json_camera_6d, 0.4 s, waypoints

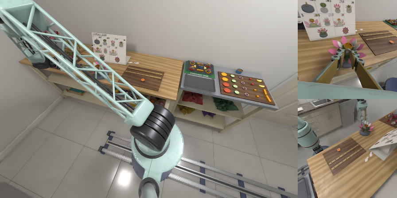R -571 -306 966, 51 -13 85, 76 53 -38, 25. Base. Camera 745, 0 -58 -81
{"arm": {"position": [-0.571, -0.306, 0.966], "rotation": [0.396, -0.841, -0.369, 0.762, 0.525, -0.378], "gripper": 0.025}, "base": [0.000, 0.000, 0.000]}

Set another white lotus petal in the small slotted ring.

{"arm": {"position": [-0.571, -0.302, 0.972], "rotation": [0.378, -0.834, -0.401, 0.748, 0.531, -0.399], "gripper": 0.000}, "base": [0.000, 0.000, 0.000]}
